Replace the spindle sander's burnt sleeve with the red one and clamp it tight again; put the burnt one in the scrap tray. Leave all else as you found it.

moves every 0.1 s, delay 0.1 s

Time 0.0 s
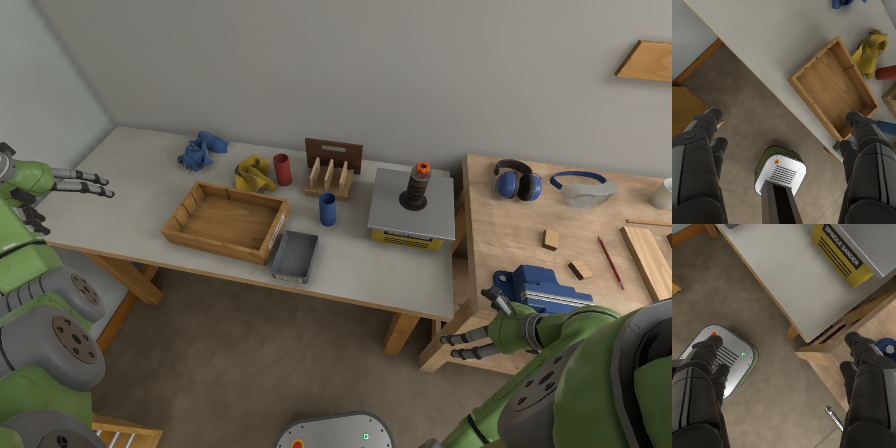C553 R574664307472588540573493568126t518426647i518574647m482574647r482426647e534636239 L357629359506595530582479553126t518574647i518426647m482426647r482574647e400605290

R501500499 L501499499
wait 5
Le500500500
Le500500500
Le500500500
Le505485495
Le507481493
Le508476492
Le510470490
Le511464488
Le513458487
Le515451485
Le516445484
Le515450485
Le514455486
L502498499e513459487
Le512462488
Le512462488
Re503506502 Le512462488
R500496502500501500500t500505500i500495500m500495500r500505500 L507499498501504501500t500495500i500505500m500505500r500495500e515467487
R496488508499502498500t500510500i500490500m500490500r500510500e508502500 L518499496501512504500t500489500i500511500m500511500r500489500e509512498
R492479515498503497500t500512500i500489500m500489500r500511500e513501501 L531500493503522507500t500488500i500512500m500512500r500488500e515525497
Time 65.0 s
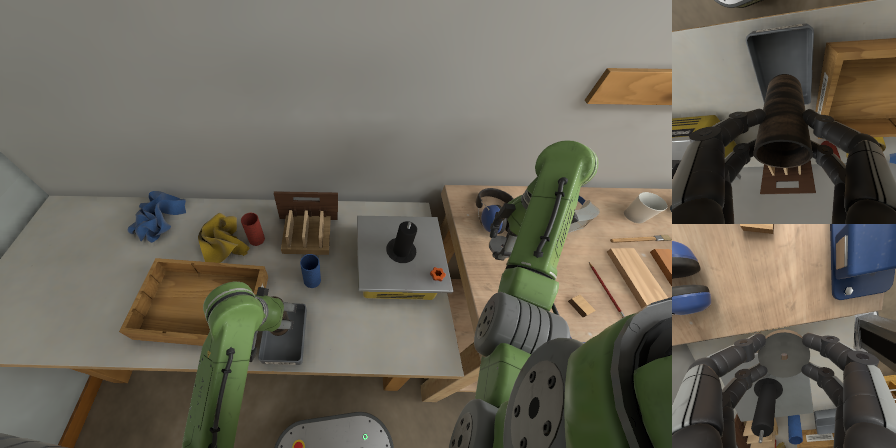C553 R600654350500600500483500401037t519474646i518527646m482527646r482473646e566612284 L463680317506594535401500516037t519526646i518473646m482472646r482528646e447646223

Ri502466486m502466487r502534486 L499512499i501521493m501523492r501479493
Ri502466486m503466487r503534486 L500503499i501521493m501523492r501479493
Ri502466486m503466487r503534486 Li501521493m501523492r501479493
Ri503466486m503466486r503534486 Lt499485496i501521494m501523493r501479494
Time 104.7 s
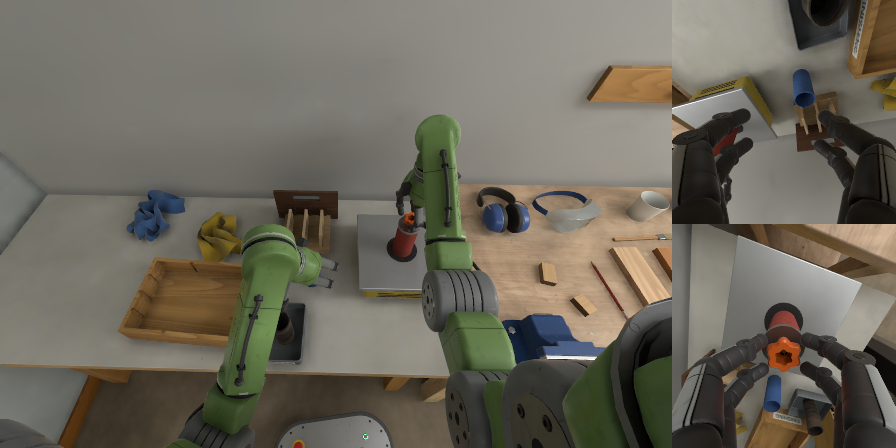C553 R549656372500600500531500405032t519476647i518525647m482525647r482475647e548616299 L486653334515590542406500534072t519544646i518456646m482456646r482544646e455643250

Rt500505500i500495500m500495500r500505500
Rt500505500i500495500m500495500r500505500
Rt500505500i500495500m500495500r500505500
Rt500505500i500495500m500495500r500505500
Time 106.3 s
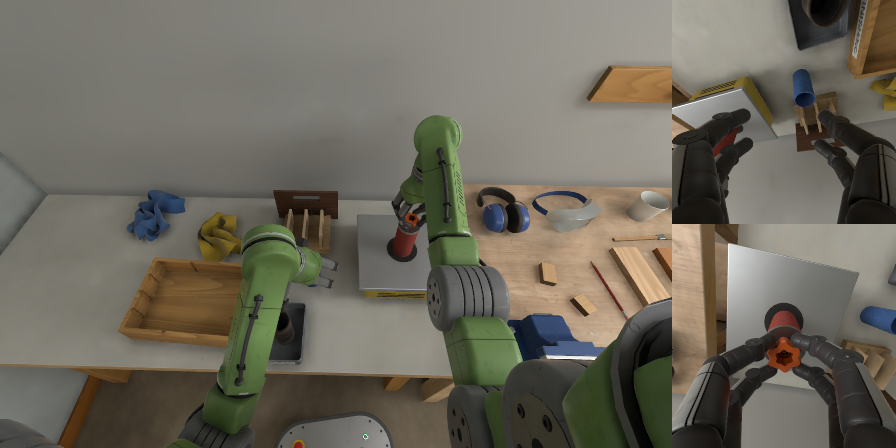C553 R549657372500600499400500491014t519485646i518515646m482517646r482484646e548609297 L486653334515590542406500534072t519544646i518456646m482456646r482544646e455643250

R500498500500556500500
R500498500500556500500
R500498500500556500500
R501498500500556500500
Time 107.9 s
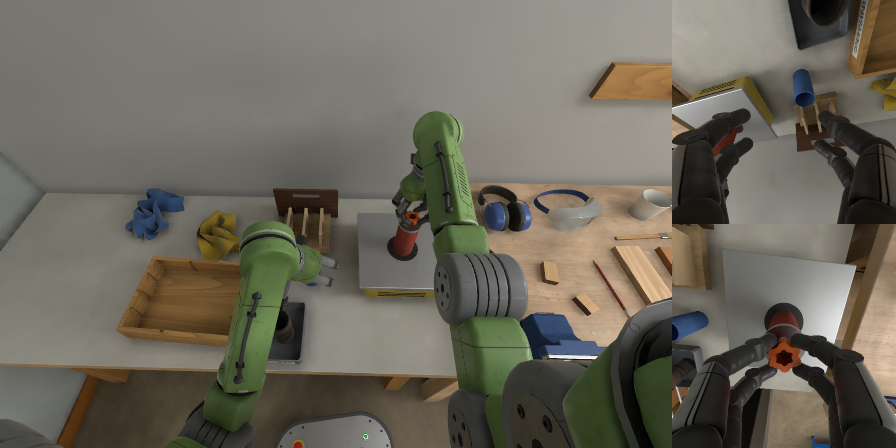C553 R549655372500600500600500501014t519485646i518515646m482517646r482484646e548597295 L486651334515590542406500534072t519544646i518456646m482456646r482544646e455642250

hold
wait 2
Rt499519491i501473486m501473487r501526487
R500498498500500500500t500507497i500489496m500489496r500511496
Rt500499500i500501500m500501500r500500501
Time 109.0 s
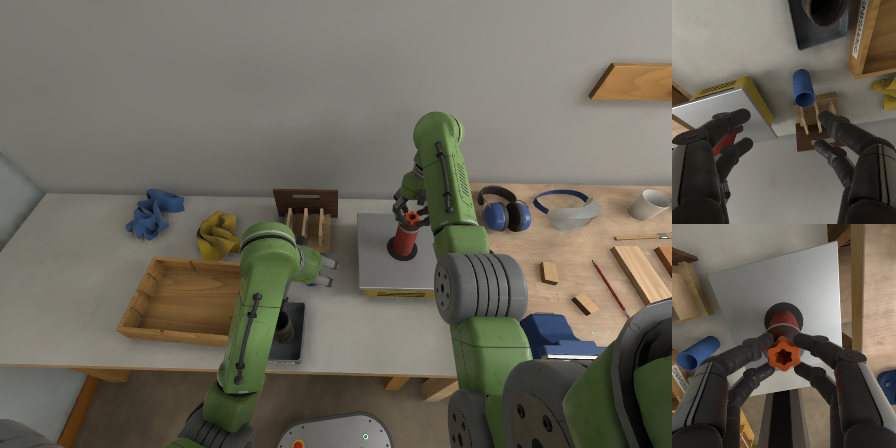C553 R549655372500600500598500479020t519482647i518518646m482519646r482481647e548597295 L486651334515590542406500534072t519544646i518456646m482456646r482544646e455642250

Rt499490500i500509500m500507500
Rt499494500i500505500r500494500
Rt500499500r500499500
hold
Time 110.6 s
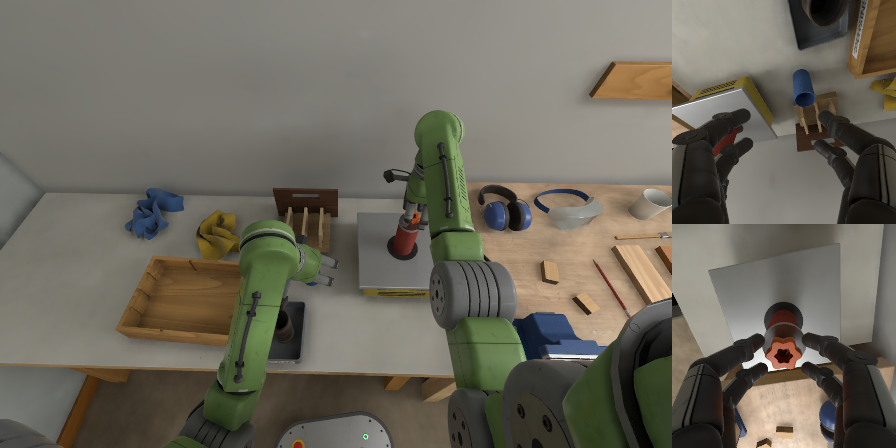C553 R549654372500600500507500600039t519472647i518527647m482527646r482473647e548604296 L486650334515590542406500534072t519544646i518456646m482456646r482544646e455642251

R500499499500444500500
R499499498500445500500
R499499498500445500500
R499499499500444500500
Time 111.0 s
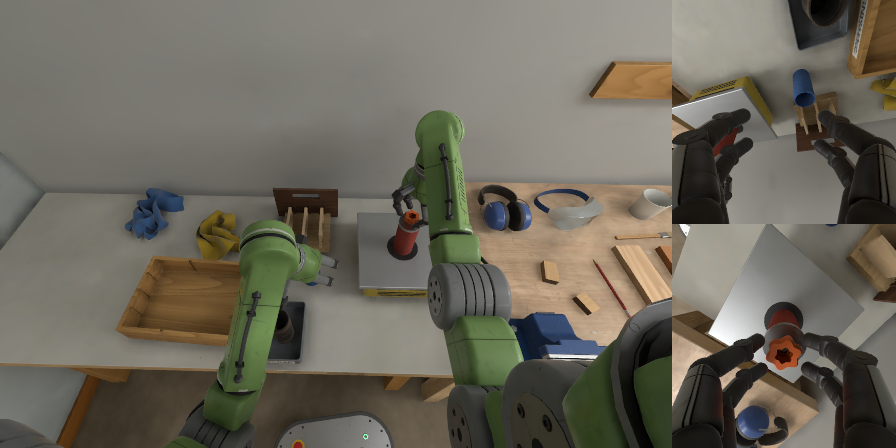C553 R549654372500600500433500574039t519472647i518527647m482527646r482473647e548608297 L486650334515590542406500534072t519544646i518456646m482456646r482544646e455642251

R500499499500444500500
R500499499500444500500
R500499499500444500500
R500499499500444500500
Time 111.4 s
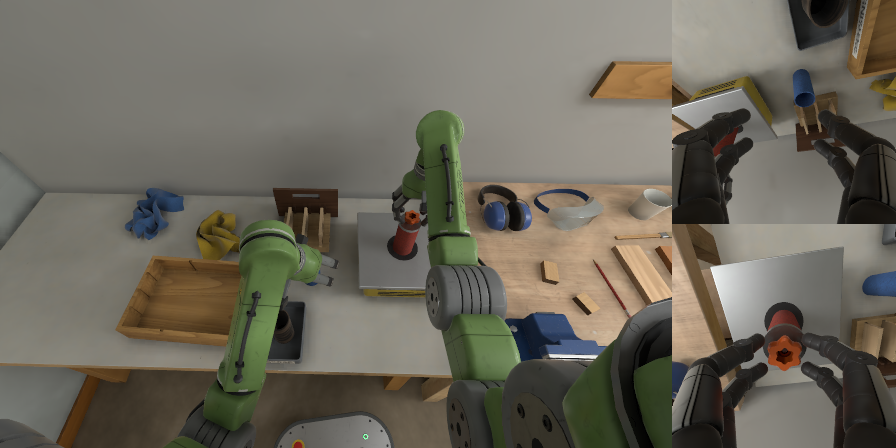C553 R549654372499600500400499502039t519472647i518527647m482527646r482473647e548611298 L486650334515590542406500534072t519544646i518456646m482456646r482544646e455642251

R499499499500444500500
R499499498501445500500e499502500
R499499498501445500500
R500500498500444499500e499500500
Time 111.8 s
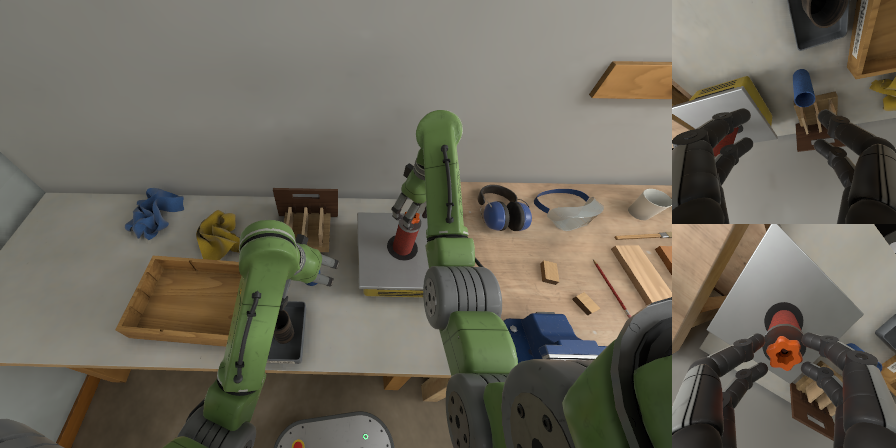C553 R549654372500600500429499429039t519472647i518527647m482527646r482473647e548613298 L486651334515590542406500534072t519544646i518456646m482456646r482544646e455642251

R500500499500444499500
R500499499500444500500
R499499499500447500500
R499499499500465500500
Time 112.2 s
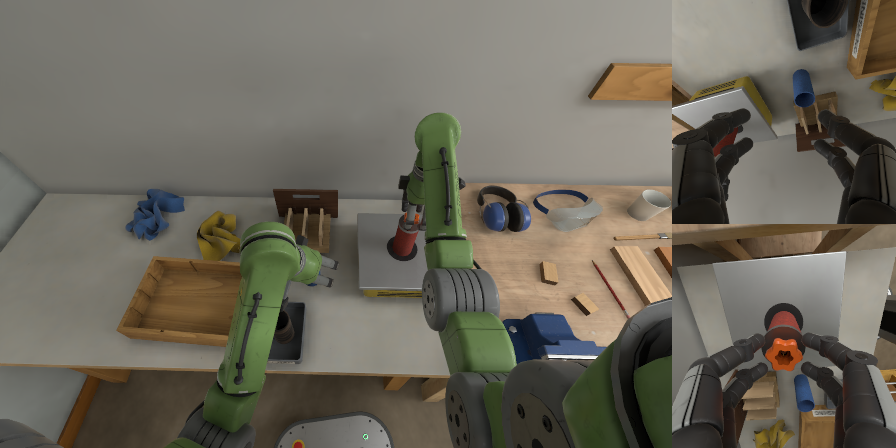C553 R549655372500600499503499400039t519472647i518527647m482527646r482473647e548615299 L486651334515590542406500534072t519544646i518456646m482456646r482544646e455642250

R499499499501485500500
hold
R500499498
hold
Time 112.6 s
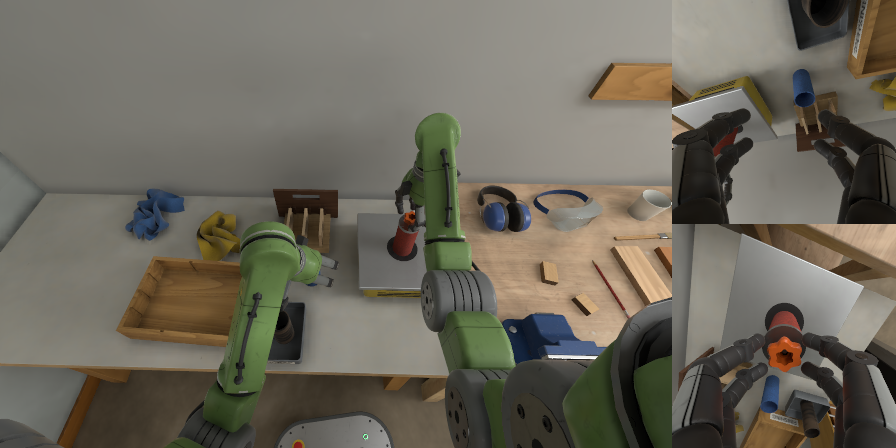C553 R549655372500600500534500406039t519472647i518527647m482527646r482473647e548617299 L486651334515590542406500534072t519544646i518456646m482456646r482544646e455642250

hold
Rt500505500i500495500m500496500r500505500
hold
Rt500505500i500495500m500496500r500505500
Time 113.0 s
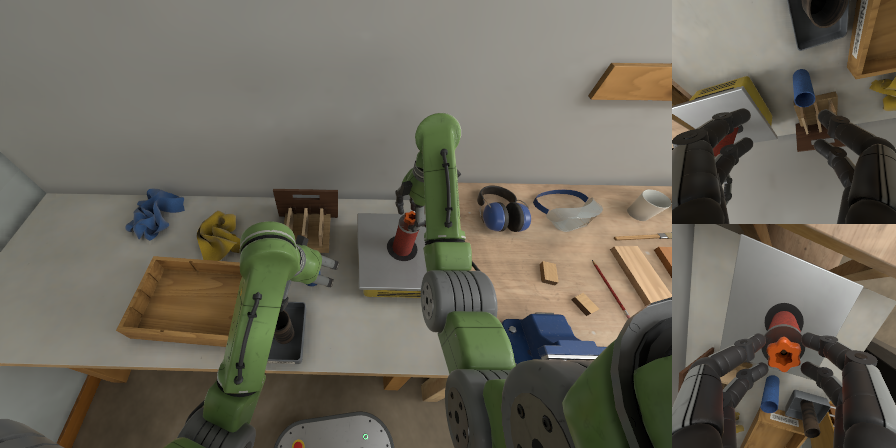C553 R549655372500600500534500406035t519475647i518525647m482526646r482475647e548617299 L486651334515590542406500534072t519544646i518456646m482456646r482544646e455642250

Rt500505500i500495500m500496500r500505500
Rt500505500i500495500m500496500r500505500
Rt500505500i500495500m500496500r500505500
Rt500505500i500495500m500496500r500505500
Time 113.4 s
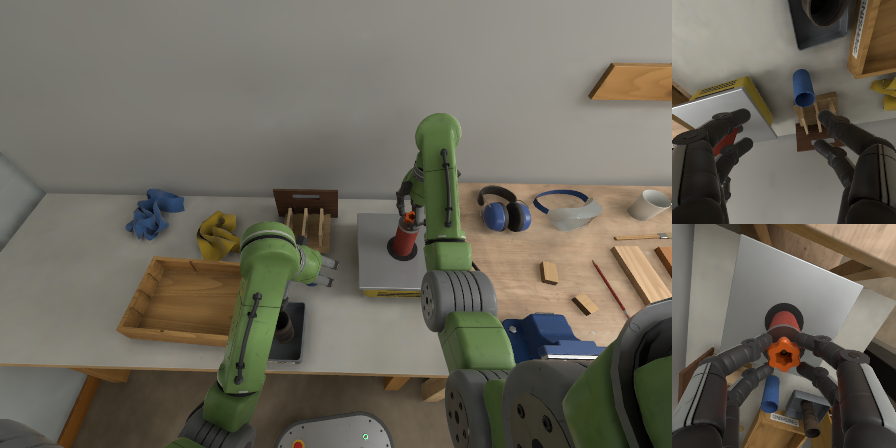C553 R549655372500600500534500406022t519481647i518519647m482521646r482480647e548617299 L486651334515590542406500534072t519544646i518456646m482456646r482544646e455642250

Rt500505500i500495500m500496500r500501500
R500499499500510500500t499500500i500500499m500496500
R500499498500532500500t500508496i500488495m500489496r500513495
R499499498500549500500t500517492i500476489m500476490r500526489
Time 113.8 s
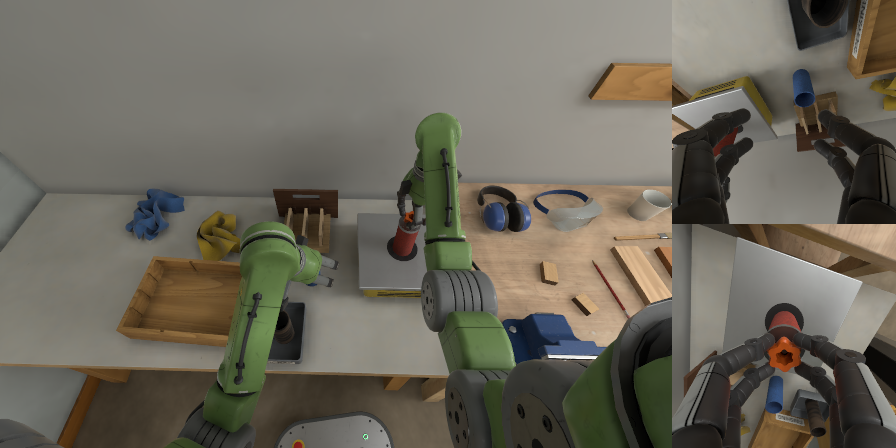C553 R549655372501600500524500403019t518483647i518518647m482519647r482481647e548616299 L486651334515590542406500534072t519544646i518456646m482456646r482544646e455642250

R499500499500555500500t500526486i500466481m500466481r500536480
R499499499500556500500t500525487i500468482m500467482r500534481
R499498499500556500500t500523488i500467482r500533482
R499498499500556500500
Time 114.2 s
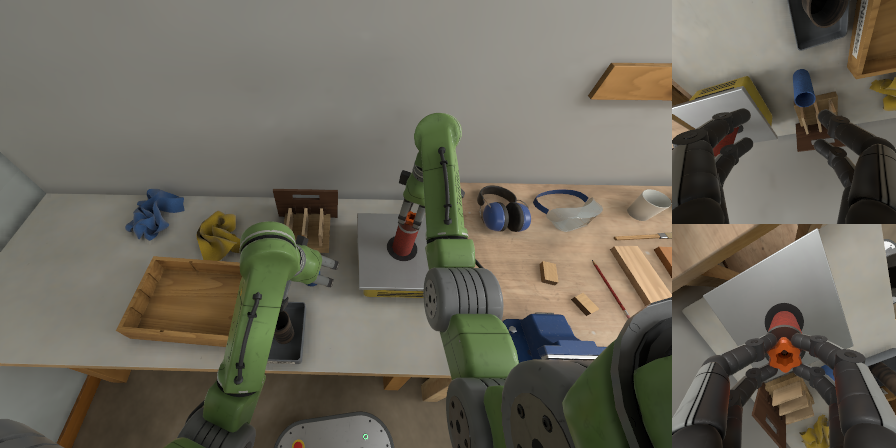C553 R549655372500600500447500415014t519485646i518516645m482518646r482484646e548612298 L486651334515590542406500534072t519544646i518456646m482456646r482544646e455642250

R499498499500556500500
R499498499500556500500
R500498499500556500500
R500498500500556500500
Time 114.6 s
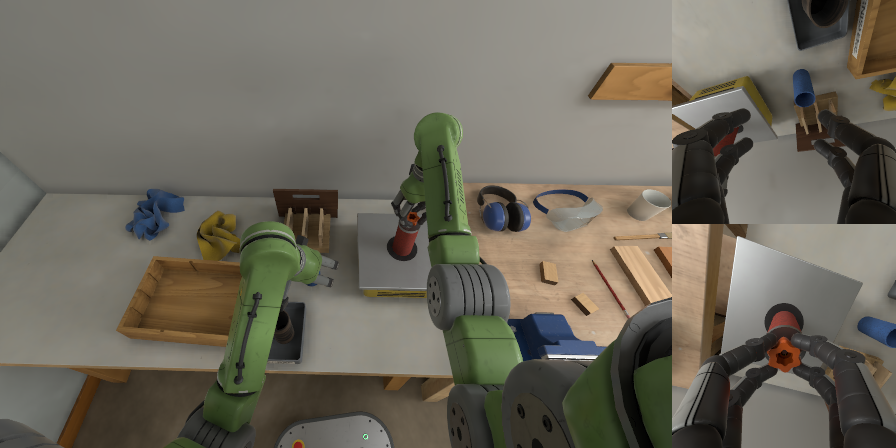C553 R549655372500600499402500479014t519485645i518516645m482517646r482484646e548608297 L486651334515590542406500534072t519544646i518456646m482456646r482544646e455642250

R500498500500556500500
R500498500500556500500
R500498500500556500500
R500498500500556500500
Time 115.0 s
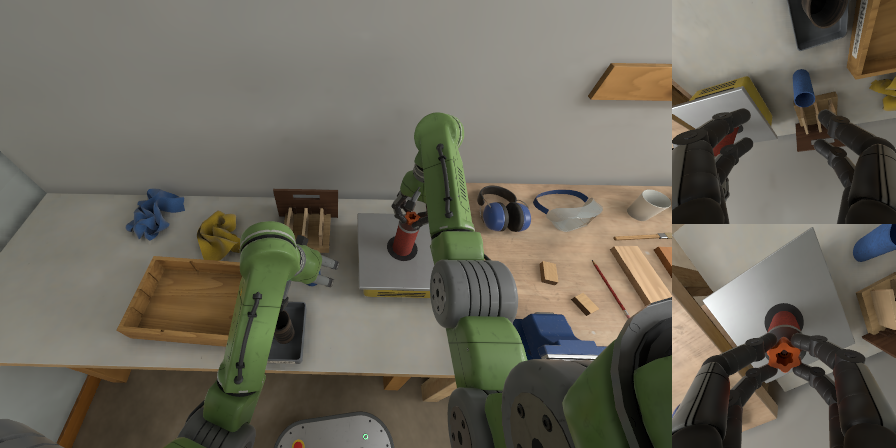C553 R549655372499600499418500557014t520485645i518516645m482517646r482484646e549603296 L486651334515590542406500534072t519544646i518456646m482456646r482544646e455642251

R500498500501556500500
R501498500500556499500
R501498500500556500500e500496501
R501498500500556500500
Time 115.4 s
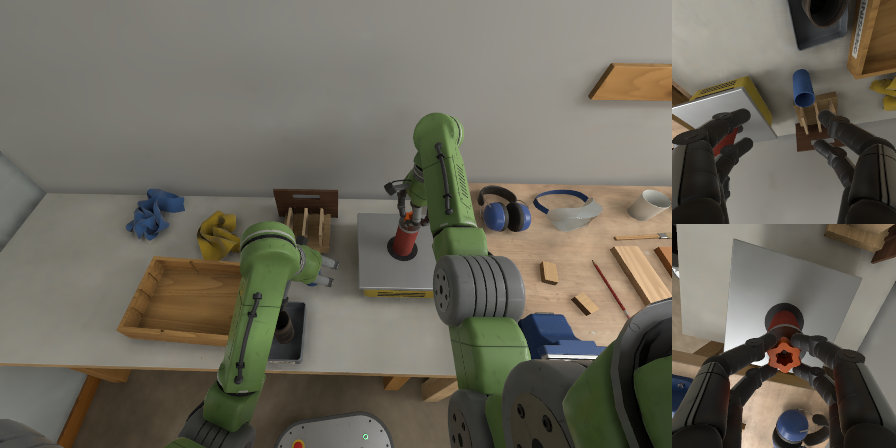C553 R549655372500600500484500599014t520485645i518515645m482517646r482484646e548599295 L486651334515590542406500534072t519544646i518456646m482456646r482544646e455642251

R501498499500556500500e500501501
R501498499500556500500
R501498499501556500500
R501498499500556500500
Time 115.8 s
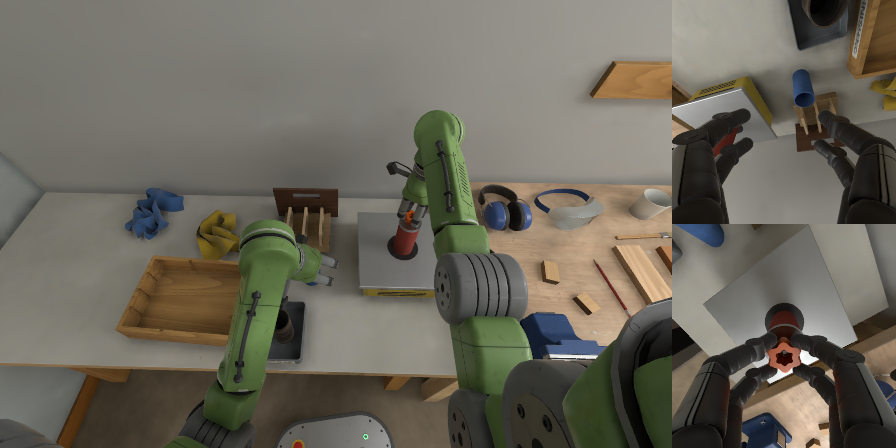C553 R549654372500600500561500579014t520485645i518515645m482517646r482484646e548597295 L486650334515590542406500534072t519544646i518456646m482456646r482544646e455642251

R501498499500556500500
R501498499500556499500
R501498498500556499500t498523489i501468483m501467482r501533482
R501498498500545500500
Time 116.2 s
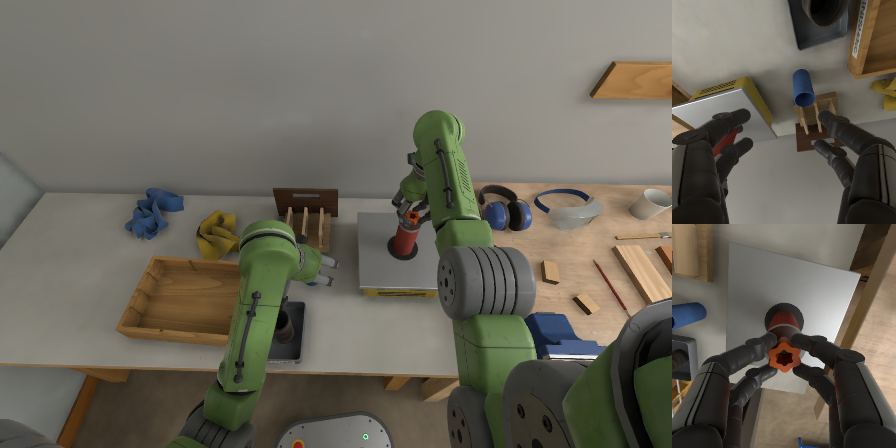C553 R549654372500600500599500510014t520485645i518515645m482517646r482484646e548592295 L486650334515590542406500534072t519544646i518456646m482456646r482544646e455642251

R501498498500524500500
hold
hold
R501498498500500500500t499519492i501474488m501473487r501527487
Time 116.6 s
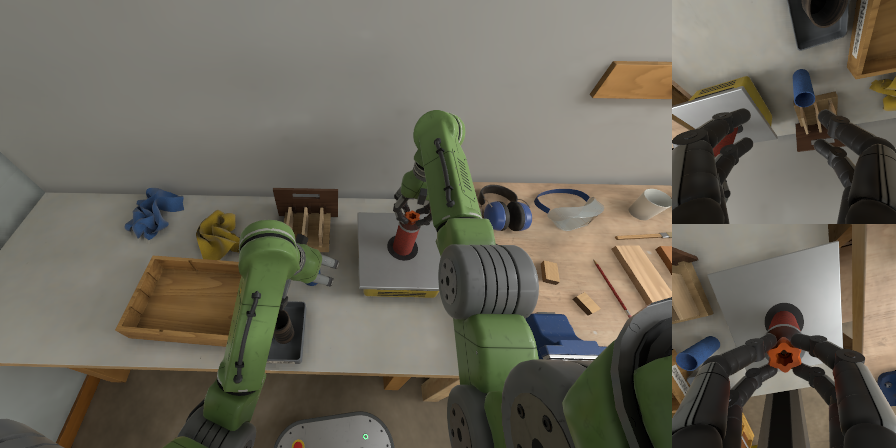C553 R549654372500600500598500479014t519485646i518515645m482517646r482484646e548591294 L486650334515590542406500534072t519544646i518456646m482456646r482544646e455642250

Rt500507497i500489496m500489496r500511496
Rt500499500i500501500m500501500r500500501
Rr500499500
R500499498t500499500i500502500m500502500r500499500
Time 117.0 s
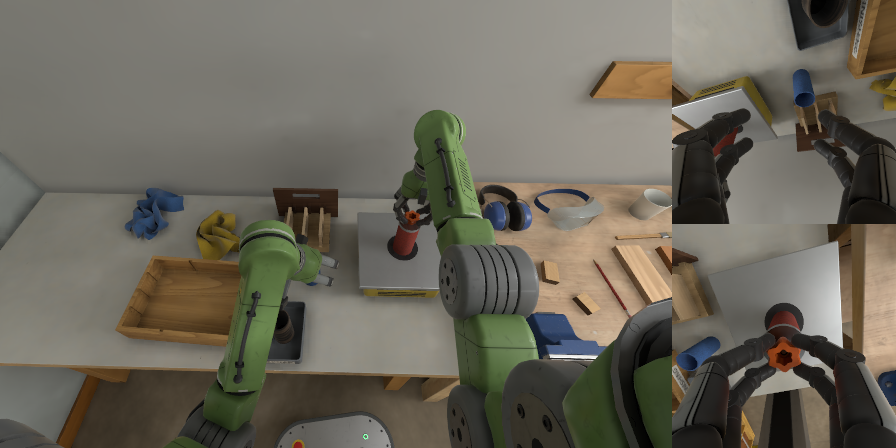C553 R549654372500600500598500479017t519483646i518516646m482518646r482482647e548591294 L486650334515590542406500534072t519544646i518456646m482456646r482544646e455642251

Rt500499500i500502500m500502500r500499499
Rt500495499i500505500m500505500r500496499
Rt499490499i500510500m500508500r500491499
Rt499490500r500490500
Rt499495500r500494500
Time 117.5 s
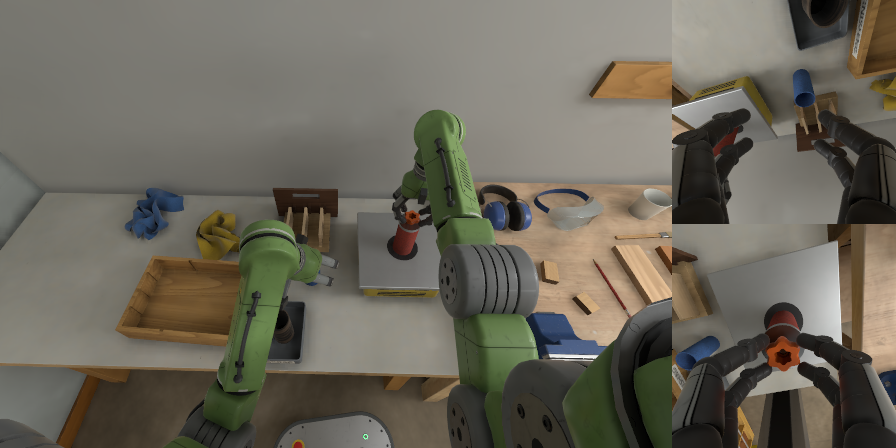C553 R549654372500600500598500479032t519475646i518523646m482524646r482476646e548591295 L486650334515590542406500534072t519544646i518456646m482456646r482544646e455642251

R499499499500497500500t500499501i500502501
R499499499500480500500e500516502 Le500499501
R500499499500459500500r500501500
R500500498500447500500
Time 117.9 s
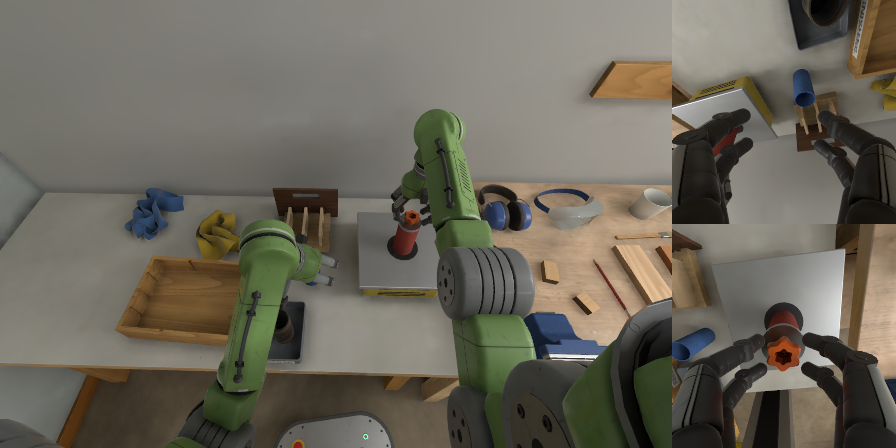C553 R549654372500600500600500498039t518472647i518527647m482527646r482472646e548593295 L486650334515590542406500534072t519544646i518456646m482456646r482544646e455641251

R500499499501444500500m500500501
R499499499500444500500e500513502 Le500499501
R499499499500444500500
R500499499500444500500
